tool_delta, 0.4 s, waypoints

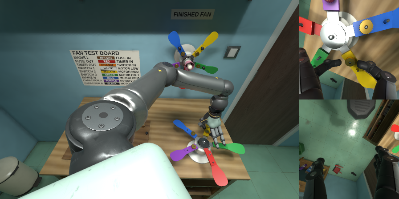R 537 333 -121, 0 100 0, -44 0 90, 126, tips 0 -75 145, 23 74 147, 0 74 147, -23 74 147. L 337 665 441, 4 100 -5, -38 6 92, 35, tips 0 27 129, 23 -102 130, 0 -25 130, -23 -101 131. Base. Head 64 42. Camera 786, 0 67 74, 100 0 0

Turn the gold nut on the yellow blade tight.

R499500501500500500500 L497501500500493395499t500500500i500500500m500500500r500498498 B500500500 E498500
